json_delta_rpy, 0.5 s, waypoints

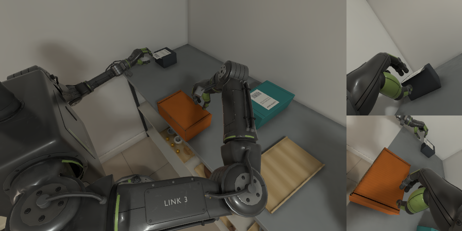R 516 -46 959, -1 1 -100, 8 100 1, 26, tips 15 26 125, 24 67 125, 6 68 125, -10 41 66, -21 39 60. L 582 513 903, 86 6 -51, -51 -4 -86, 31, tips 15 -24 124, 24 -70 125, 6 -70 125, -10 -40 66, -21 -39 59. Base. Camera 183 -376 1428, 34 56 -75, 81 -58 -7

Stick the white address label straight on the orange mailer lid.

{"right": {"position": {"x": -0.1, "y": 0.1, "z": -0.1}, "thumb": {"thumb_x": 0.6, "thumb_y": -0.3, "thumb_z": -0.3}, "index": {"index_x": 0.4, "index_y": 0.5, "index_z": 0.4}, "middle": {"middle_x": 0.0, "middle_y": -0.6, "middle_z": 0.4}, "ring": {"ring_x": 0.0, "ring_y": 0.0, "ring_z": 0.1}, "little": {"little_x": -0.2, "little_y": 0.0, "little_z": 0.2}}, "left": {"position": {"x": 36.8, "y": 3.9, "z": -7.4}, "rotation": {"roll": 0.3, "pitch": -2.3, "yaw": -4.1}, "thumb": {"thumb_x": 0.1, "thumb_y": 0.2, "thumb_z": 0.0}, "index": {"index_x": 0.6, "index_y": 0.3, "index_z": 0.0}, "middle": {"middle_x": 0.0, "middle_y": -0.1, "middle_z": 0.1}, "ring": {"ring_x": -0.1, "ring_y": 0.0, "ring_z": 0.1}, "little": {"little_x": 0.2, "little_y": 0.0, "little_z": 0.1}}}
